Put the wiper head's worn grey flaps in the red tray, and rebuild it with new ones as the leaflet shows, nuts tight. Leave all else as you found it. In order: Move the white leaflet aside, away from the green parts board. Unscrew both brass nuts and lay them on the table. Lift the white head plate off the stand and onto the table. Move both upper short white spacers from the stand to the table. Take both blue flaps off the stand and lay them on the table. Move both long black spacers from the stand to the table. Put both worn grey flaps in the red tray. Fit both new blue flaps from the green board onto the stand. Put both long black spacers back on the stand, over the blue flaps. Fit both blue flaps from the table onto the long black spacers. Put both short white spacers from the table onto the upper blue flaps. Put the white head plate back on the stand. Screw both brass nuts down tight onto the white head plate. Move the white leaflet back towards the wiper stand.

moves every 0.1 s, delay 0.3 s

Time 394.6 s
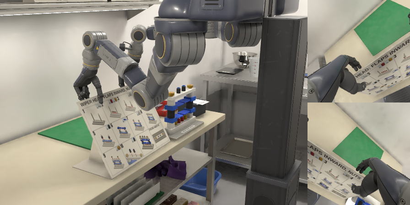C516 R477594634531593480422537550046t515516624i524577626m507577626r490540565l478539559e561528635 L445594583531593479578462450044t515483625i524423625m506424625r490459564l478461558e498571531

R487474504e484487496 L487474505
R490473503e486485495 L490474504501499500500e489477509
R494472501501500501500e493487497 L494473501502499502500
R507475493504500506500e515490503 L507476493504500506500
R520475486507501511500e536487507 L519475486508501512500
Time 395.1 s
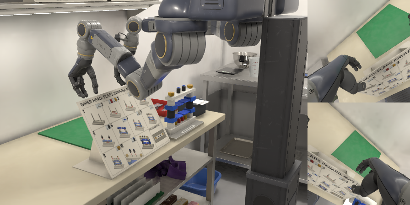C516 R472584636531593480422537550046t515516624i524577626m507577626r490540566l479539560e556524634 L439584586532592479578462450045t515483625i524423625m506424625r490460566l479461559e492562535

R529478480509501513500e545487506 L529479480509501514500
R532479478509501514500 L533479478509501514500
R531480478509501514500 L531481477508501513500
R526483479508500512500 L527484479508501512500
R515491486504500507500e521505499 L515491487505500507500
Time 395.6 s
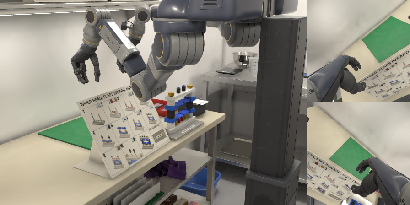C516 R476571633518598489418521553046t515516624i524577626m507577626r490540566l479539560e568516635 L444571582517598489582480447045t515483625i524423625m506424625r490460566l479461559e498567534

R504497494501500502500 L504497495501500502500
hold
hold
hold
hold
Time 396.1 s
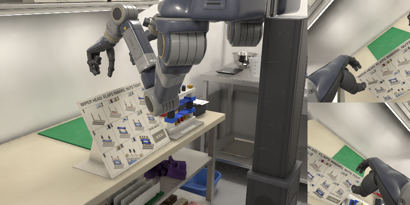C516 R487564625500600500417500556046t515516624i524577626m507577626r490540566l479539560e584515635 L455564574500600501583501445045t515483625i524423625m506424625r490460566l479461559e506576529

R502498497 L503499497
R501498496 L502499497
hold
hold
hold
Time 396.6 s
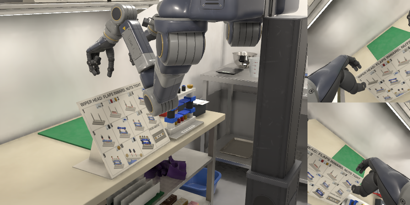C516 R487564625500600500417500555046t515516624i524577626m507577626r490540566l479539560e584515635 L455564575500600500583500445045t515483625i524423625m506424625r490460566l479461559e506576529

hold
hold
hold
L501499498
hold
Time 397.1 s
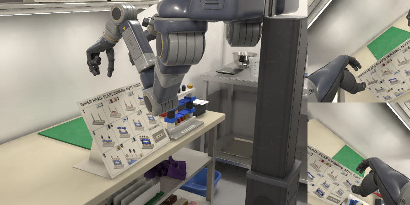C516 R487564625501600500417501555046t515516624i524577626m507577626r490540566l479539560e584515635 L455564575500600500583500445045t515483625i524423625m506424625r490460566l479461559e506576529

hold
hold
hold
hold
hold
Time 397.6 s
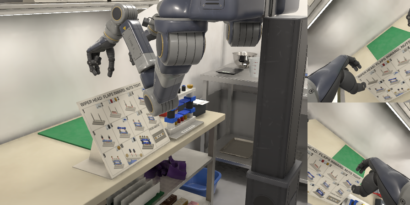C516 R487564625500600500417501555046t515516624i524577626m507577626r490540566l479539560e584515635 L455564575500600500583500445045t515483625i524423625m506424625r490460566l479461559e506576529

hold
hold
hold
hold
hold
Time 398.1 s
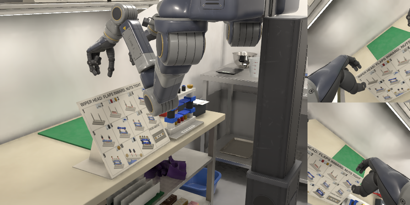C516 R487564625500600500417501555046t515516624i524577626m507577626r490540566l479539560e584515635 L455564575500600500583500445045t515483625i524423625m506424625r490460566l479461559e506576529

done
